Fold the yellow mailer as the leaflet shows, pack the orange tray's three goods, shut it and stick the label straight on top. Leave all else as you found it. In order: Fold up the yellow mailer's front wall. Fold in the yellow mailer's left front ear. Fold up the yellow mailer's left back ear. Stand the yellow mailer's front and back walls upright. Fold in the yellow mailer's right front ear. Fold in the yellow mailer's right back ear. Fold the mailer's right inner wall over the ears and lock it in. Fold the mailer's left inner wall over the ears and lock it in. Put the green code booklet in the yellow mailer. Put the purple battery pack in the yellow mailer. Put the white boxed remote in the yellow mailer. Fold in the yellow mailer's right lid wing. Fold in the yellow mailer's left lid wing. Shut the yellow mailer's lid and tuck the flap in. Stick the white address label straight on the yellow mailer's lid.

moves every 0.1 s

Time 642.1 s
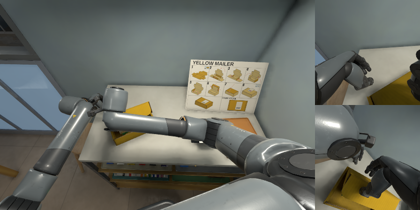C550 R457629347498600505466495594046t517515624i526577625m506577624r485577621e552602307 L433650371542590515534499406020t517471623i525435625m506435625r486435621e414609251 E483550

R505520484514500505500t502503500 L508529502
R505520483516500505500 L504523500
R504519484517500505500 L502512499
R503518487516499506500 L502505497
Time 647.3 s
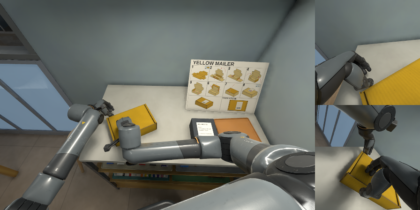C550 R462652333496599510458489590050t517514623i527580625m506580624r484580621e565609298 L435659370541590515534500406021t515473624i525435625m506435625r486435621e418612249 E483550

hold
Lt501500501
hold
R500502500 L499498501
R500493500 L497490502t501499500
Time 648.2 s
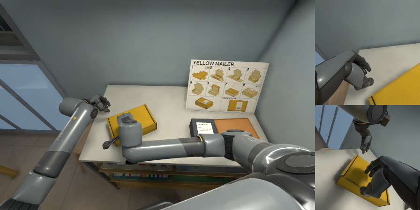C550 R467642332496599513462486592041t517518623i526576625m506574624r485576621e567608299 L432648369540591515530502405020t517471623i525435625m506435625r486435621e414610249 E483550

R539485493510511501500t500504500i500496500r500496500 L494485483505513506500
R545488492512513500500i500498500m500499500 L495489480506515507500
R546488491512514500500t501512498i500494499m500497499 L495490479506515507500
R547489491512514501500t500501500i500499500m500499500e530497483 L494491479505515506500
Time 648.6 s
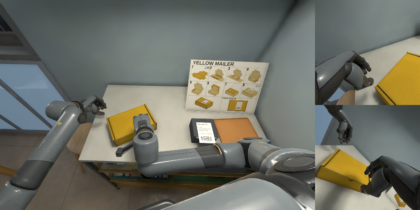C550 R486636329498595531481470593029t517525623i526570624m506571624r485572621e580608292 L429643360533593514507513401020t517472623i525435625m506435625r486435621e405607241 E483550

R547489492512514501500t500507499i500495499m500497500e529494484 L494491480505515506500
R547489492512514500500t500495501i500502501m500501501e527494484 L494491480505515507500
R547490492512514500500i500502500e526493483 L494491479505515507500e478483483
R547490492513514500500 L494491478505515506500
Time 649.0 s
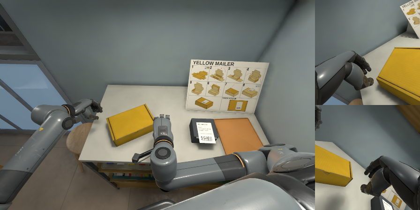C550 R507630326505588547502453588032t517523623i526571625m506571625r485572621e593605285 L426639351526595515483520404020t517472623i525435625m506435625r486435621e396602233 E483550

R548490491513514500500m500501500e526495469 L494491479505515507500
R549495490514512500500e529495455 L495490479505515507500
R551501489515509500500e533487451 L495490479505515506500
R551510487517504499500e536473464 L495491479505515506500
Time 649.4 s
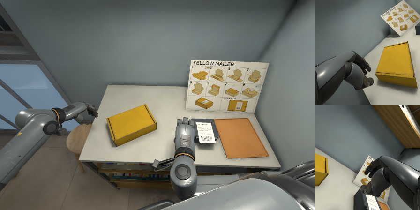C550 R529629323513576563515435575034t517521624i526572624m506572625r485572621e606601268 L423634342519596518459525412020t517472623i525435625m506435625r486435621e389594226 E483550

R549518487518498498500e533465481 L495492480505514506500
R546524488517495498500e526466491 L495494485504511505500
R542526489516493498500 L497496491502508503500
R540527489516492497500 L498498496501504502500
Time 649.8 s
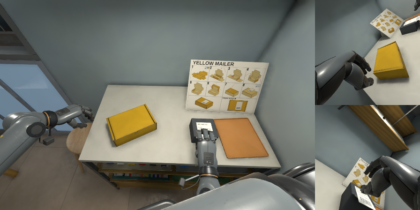C550 R549638318508557582507418556034t517521624i526572624m506572625r485572621e618586262 L422632336515597521444526421020t517472623i525435625m506435625r486435621e385588221 E483550

R539527489515493497500
R531526492512495498500
R520524495508496499500
R510523498
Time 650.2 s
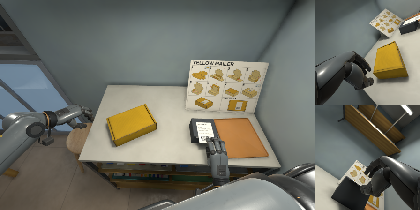C550 R560649315502542591501409542034t517521624i526572624m506572625r485572621e618586261 L421632336515597521444526421020t517472623i525435625m506435625r486435621e385588221 E483550

R503520501
R499511501
R499503500
hold
hold
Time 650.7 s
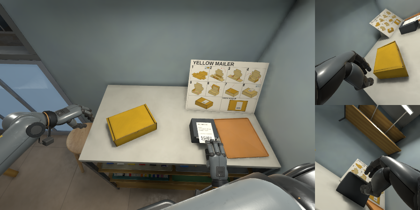C550 R560653315503542591502409542034t517521624i526572624m506572625r485572621e616589260 L421632336515597521444526421020t517472623i525435625m506435625r486435621e385588221 E483550

hold
hold
R501499499
R501498499
hold
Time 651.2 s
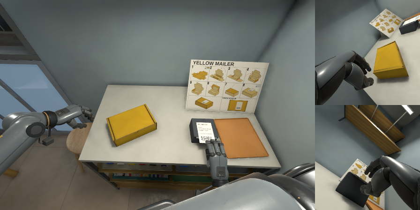C550 R561653315503543590501410543034t517521624i526572624m506572625r485572621e617589260 L421632336515597521444526421020t517472623i525435625m506435625r486435621e385588221 E483550

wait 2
Lt509496500i501491501m500497501
Lt534482495i503470500m500483504r499490502
Lt548463481i506440486m500450501r497468502
Lt541448465i506440478m500425482r494440490
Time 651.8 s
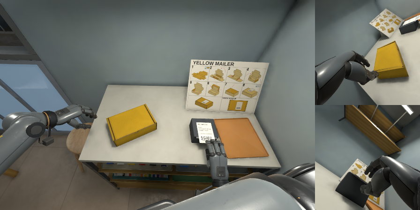C550 R561652315503543590501410543034t517521624i526572624m506572625r485572621e617589260 L421632336515597521444526421031t550456619i528404624m506415630r485423624e385588221 E483550

Lt512444457i505454473m500433472r494434475
Lt491459468
Lt487478484i501491491
Lt495494496i500497496m500496496r499494494
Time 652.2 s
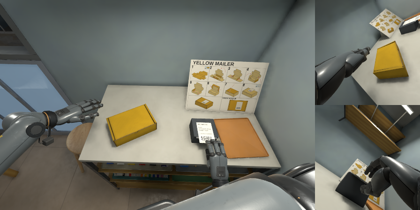C550 R561653315503543590501410543034t517521624i526572624m506572625r485572621e617589260 L421632336515597521444526421030t562400576i533359598m506348602r478358600e385588221 E483550

Lt496497498r500498497
R500500503
R500500508 Lt497498499
R500500511 Lr500501500
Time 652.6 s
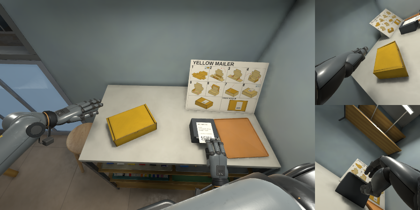C550 R561652317503542590502409542034t517521624i526572624m506572625r485572621e617589260 L421632336515597521444526421029t558397574i533358596m506347601r478358601e385588221 E483550

R501500511 Lr500501500
R501500510 Lr500497496
R501500510
R500500507 Lt500500499
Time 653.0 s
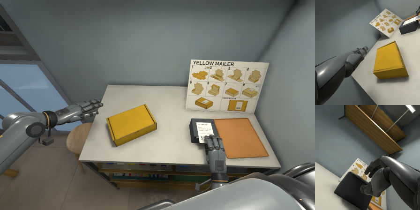C550 R561653321503543590501410543034t517521624i526572624m506572625r485572621e617589262 L421632336515597521444526421028t559397574i533358596m506347601r479360602e385588221 E483550

hold
hold
Rt500502500m500498500r500499500
Rt500505500i500496500m500495500r500495500 Lt500500501
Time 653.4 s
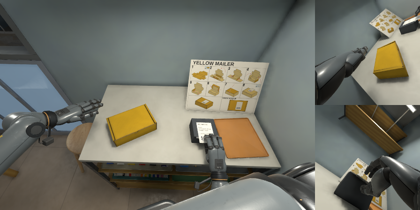C550 R561653322503543590501410543034t517522624i526572624m506572625r485572621e617589262 L421632336515597521444526421028t558397573i533358596m506347601r479359601e385588221 E483550

Rm500495500
Rt500505500m500495500r500495500
Rt500504500i500496500m500495500r500495500
Rt500504500i500496500m500495500r500495500
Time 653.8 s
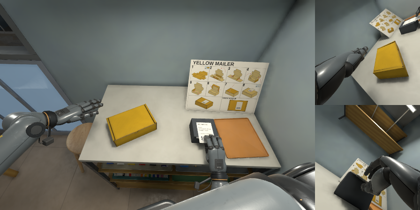C550 R561653322503543590501410543022t517528624i525568624m506565625r486566621e616589262 L421632336515597521444526421029t559397574i533358596m506347601r479359601e385588221 E483550

Rt499504500i500496500m500495500r500495500
Rt499504500i500496500m500495500r500495500
Rt500504500i500496500m500495500r500495500
Rt500504500i500496500m500494500r500495500
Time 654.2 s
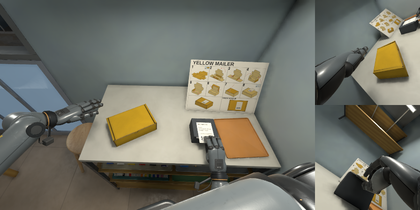C550 R561653322503543590501410543012t517532624i525562624m506559625r486560621e616589262 L421632336515597521444526421029t559397574i533358596m506347601r479359601e385588221 E483550

Rt500504500i500496500m500494500r500495500
Rt500505500i500496500m500494500r500495500
Rt500505500i500496500r500495500
Rt500503500i500496500m500499499
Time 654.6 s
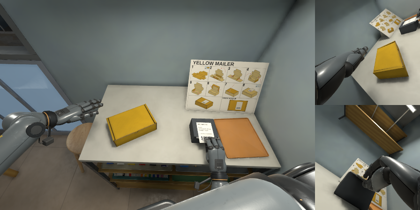C550 R561653322503543590501410543003t517536624i524558624m506554626r487554621e616589262 L421632336515597521444526421029t559397574i533358596m506347601r479359601e385588221 E483550

Rt500499500i500496500m500499499
Ri500495500
Rt500504499i500500499r500497500
Rt501509498i500499499m500498499
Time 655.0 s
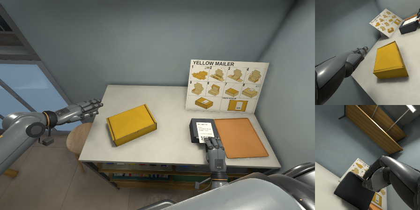C550 R561653322503543590501410543001t517536624i524553625m506554625r487551621e617589262 L421632336515597521444526421029t559397574i533358596m506347601r479359601e385588220 E483550

Rt501513496i500498498m500497498
Rt502512496i500496498m500496498r500497499
R500500500r500496498
R500499496i500496499r500495498
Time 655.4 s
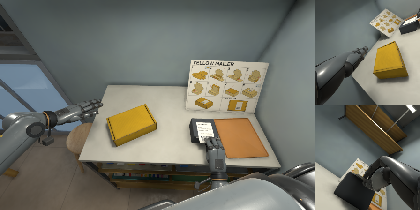C550 R561652322503542591501409542000t517539623i524554623m506554625r487552622e617589262 L421632336515597521444526421029t559397574i533358596m506347601r479359601e385588221 E483550

R500497490t501510497
R499495484500500500500e502497499
R499493481m500496498
R500486486
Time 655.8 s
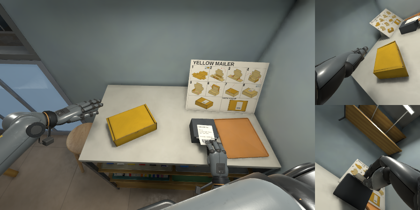C550 R561650317503542590501409542000t517541623i524554624m506553625r487548620e617587262 L421632336515597521444526421029t559397574i533358596m506347601r479359601e385588221 E483550

R500478490
R499473492
R499470492
R500473492
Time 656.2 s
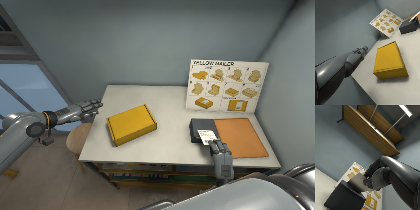C550 R561639312503543590501410543000t517541623i524554624m506553625r487547620e621579261 L421632336515597521444526421029t559397574i533358596m506347601r479359601e385588220 E483550

R500479493
R500488496
R500496499
hold
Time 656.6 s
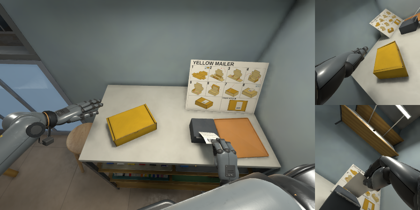C550 R561633311503543590501410543000t517541623i524554624m506553625r487547620e623575261 L421632336515597521444526421029t559397574i533358596m506347601r479359601e385588221 E483550

hold
R490498506500498500500
R479495512500496499500
R468493519499495499500
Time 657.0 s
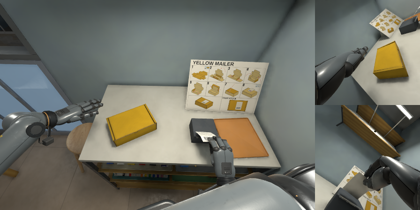C550 R556632313501542591500409542000t517541623i524554624m506553624r487547620e622577263 L421632336515597521444526421029t559397574i533358596m506347601r479359601e385588221 E483550

R460491525499494499500
R456490527499493499500
R455490527498493498500e489515518
R456490527498493498500e487515520
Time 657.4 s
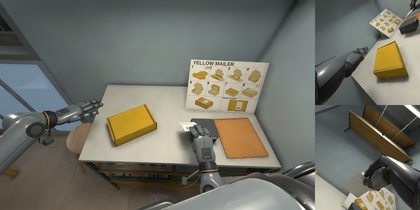C550 R537628325493544589493410544000t517541623i524554624m506553624r487547620e618584269 L421632336515597521444526421029t559397574i533358596m506347601r479359601e385588221 E483550

R456491526498492499500 L500500500500501500500
R454492526498492499500 L501504501500503500500
R453494525499492499500t501507498i500495498 L502509504499506501500
R452497522499492498500 L503516507498509501500
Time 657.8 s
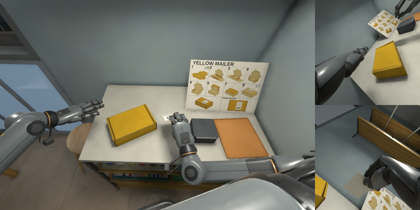C550 R516625336484546587487411544000t517541623i524554624m506553624r487547620e610592277 L422634337515597519440525424029t559397574i533358596m506347601r479359601e385588223 E483550

R451501520498492498500 L504520509499512502500
R451505517498492498500e471520521 L506522509499514502500
R450508514499492498500e468518521 L506523509498515502500
R450510513499492498500e466518518 L506522509498514502500
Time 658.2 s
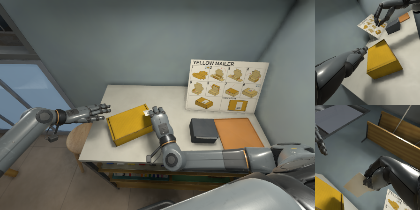C550 R494626343476548585479412543000t517541623i524554624m506553624r487547620e597602285 L424644341516598513425521437029t559397574i533358596m506347601r479359601e388591233 E483550

R451511511498493499500e465515516 L506521509499513502500
R459514508498494499500 L505516506499510502500
R469517506499495499500 L503510504499506501500
R484523501 L502505501500503501500
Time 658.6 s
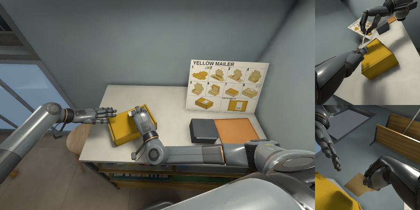C550 R476633347469549581473413542000t517541623i524554624m506553624r487547620e583607290 L426651343516598509416518449029t559397574i533358596m506347601r479359601e392593242 E483550

R496527498
R502525495 L500499500500500500500
R504521494
R504518493
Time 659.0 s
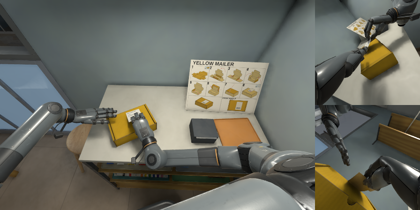C550 R475643345469549581473413542000t517541623i524554624m506553624r487547620e580610289 L426652344515598509415518450029t559397574i533358596m506347601r479359601e392593243 E483550

R503514494
R502508497
R501503499
hold
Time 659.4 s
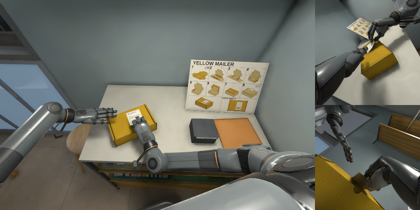C550 R476647344469549581473414542000t517541623i524554624m506553624r487547620e580611288 L426652344515598509415518450029t559397574i533358596m506347601r479359601e392593243 E483550

hold
R499500501500498499500
R499500501500496499500
R499500501500496500500
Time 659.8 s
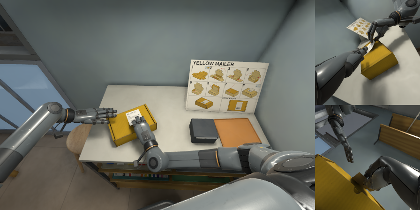C550 R476647344467550580471414542000t517541623i524554624m506553624r487547620e581610289 L426652344515598509415518450029t559397574i533358596m506347601r479359601e392593243 E483550

R499500501500497501500
hold
hold
hold
